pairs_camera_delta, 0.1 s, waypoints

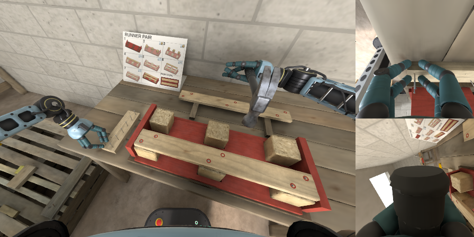R 200 -191 480, -93 -30 22, -13 82 55, 0, tips 19 24 127, 19 33 141, -19 7 138, -19 -10 140. L -340 108 571, 46 67 59, 30 -74 61, 13, tips 19 15 131, 19 -14 131, -19 -14 131, -19 15 131. Base. Head 0 50. Camera 510, 0 -63 -77

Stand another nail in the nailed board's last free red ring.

R: position x=+0 y=+0 z=-1 rotation rx=-2.6 ry=-0.2 rz=+0.1 thumb thumb_x=+0 thumb_y=+31 thumb_z=-35 index index_x=+0 index_y=-60 index_z=-19 middle middle_x=+0 middle_y=-7 middle_z=-1 ring ring_x=+0 ring_y=+0 ring_z=+0 | L: position x=+0 y=+0 z=+0 rotation rx=-0.1 ry=+0.2 rz=-0.6 grip=+1 thumb thumb_x=+0 thumb_y=+0 thumb_z=+1 index index_x=+0 index_y=-1 index_z=+0 middle middle_x=+0 middle_y=+0 middle_z=+0 ring ring_x=+0 ring_y=+0 ring_z=+0 | base forward=+0 left=+0 turn_left=+0.0 | head pan=-0.1 tilt=+0.0
